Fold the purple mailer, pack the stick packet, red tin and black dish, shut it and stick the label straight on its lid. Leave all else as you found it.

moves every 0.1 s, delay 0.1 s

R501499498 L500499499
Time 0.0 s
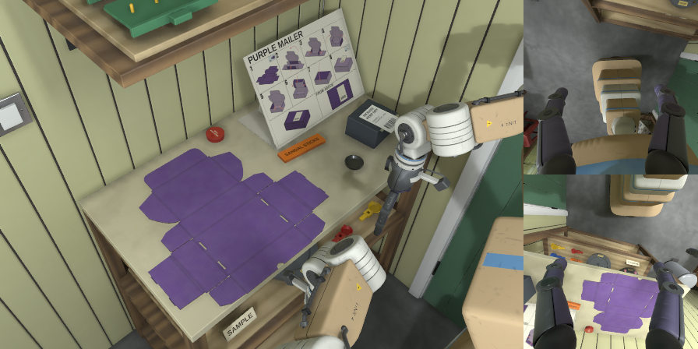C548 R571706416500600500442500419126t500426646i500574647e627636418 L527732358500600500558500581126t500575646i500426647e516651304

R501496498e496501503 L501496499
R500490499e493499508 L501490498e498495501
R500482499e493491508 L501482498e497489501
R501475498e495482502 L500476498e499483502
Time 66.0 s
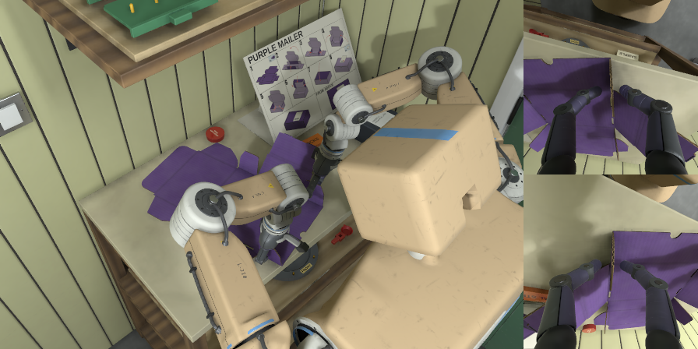C548 R535751467480598500449490414027t500478646i500522647e598658472 L504751417491598518447511416026t500521646i500479647e475658371

hold
Rt500503500i500497500 Lt500498500i500502500
Rt500506500i500494500 Lt500496500i500505500
Rt500506500 Lt500496500
Rt500506500i500494500 Lt500496500i500505500
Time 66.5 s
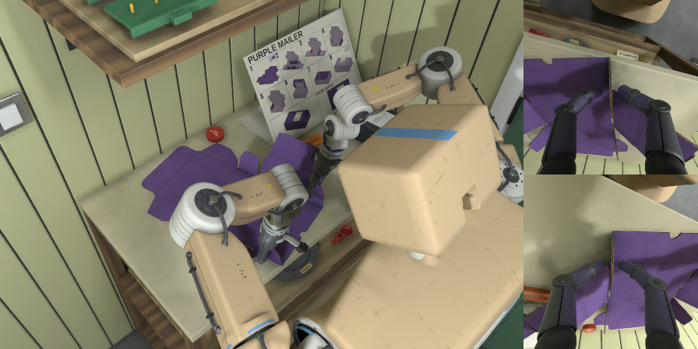C548 R535751467480598500449490414019t500482646i500518647e598658472 L503751417491598518447511416020t500518646i500482647e475658371

Rt500506500i500494500 Lt500496500i500505500
Rt500506500i500494500 Lt500496500i500505500
Rt500506500i500494500 Lt500496500i500505500
Rt500506500i500494500 Lt500496500i500505500
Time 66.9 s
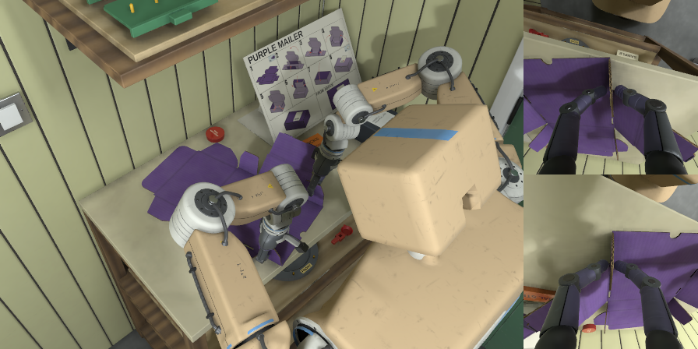C548 R535751467480598500449490414005t500490646i500511647e598658472 L503751417491598518447511416010t500514646i500487647e475658371

Rt500505500i500494500 Lt500496500i500505500
Rt500503498i500496498 Lt500496500i500505500
Rt500505496i500491495 Lt500495500i500505500
Rt500509495i500487493 Lt500499500i500503499
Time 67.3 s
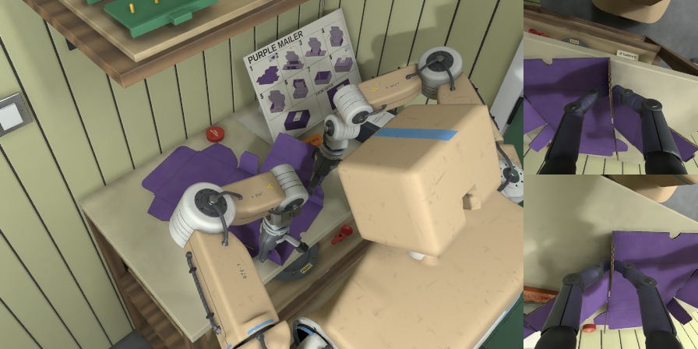C548 R535750467480598500449490414000t500492647i500509647e598658472 L503751417491598518447511416001t500509646i500492647e475658371

Lt500496498i500508496
Lt500493496i500512493
Lt500492496i500513494
R498498492500502500500 L494498494500502500500t500491496i500513494
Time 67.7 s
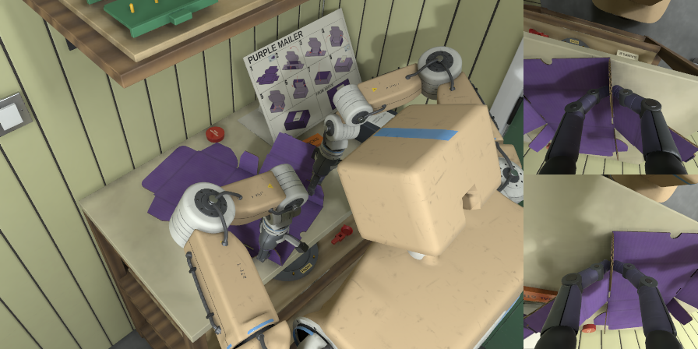C548 R535751467480598500449490414000t500493646i500508646e598658472 L503751417491598518447511416000t500508646i500494646e475658371

R495498484500505500500 L487498488500505500500
R492498477500507500500 L481499484500507500500
R491499473500508500500 L478499483500508500500
R491499472500508500500e480497494 L478499483500508500500
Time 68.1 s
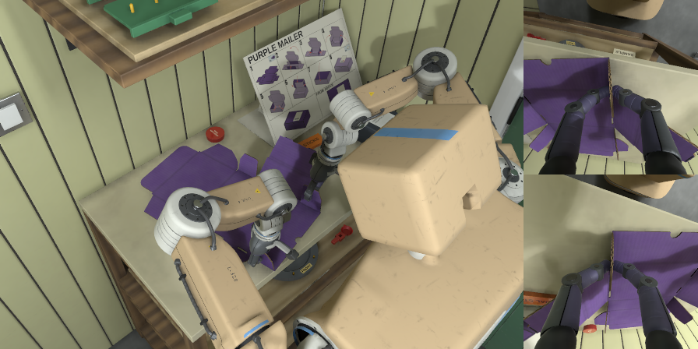C548 R532750460480598502443489419000t500493646i500508646e595658471 L498751412492598519440511420000t500508646i500494646e469658368

R491498474500507500500 L479499484500508500500
R491498474500507500500 L479499484500508500500
R491499473500508500500 L478499484500508500500e482497482
R491499474500508500500 L479499485500507501500
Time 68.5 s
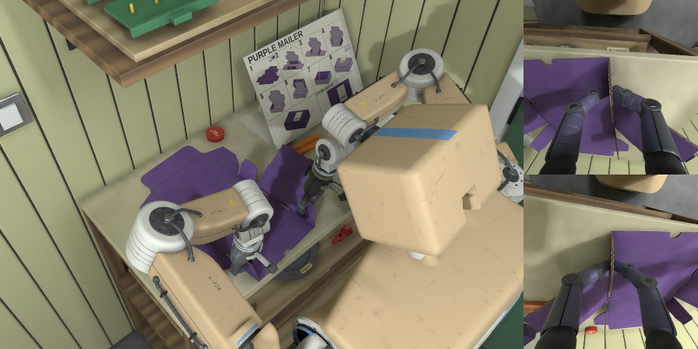C548 R528750450480598504434490425000t500493646i500508646e586657468 L488751406495598520431511428000t500508646i500494646e460657360

R491498476500507500500 L481498487500506500500
R494498483 L487498491499505500500
R498499493500502500500 L495499495
R500499498
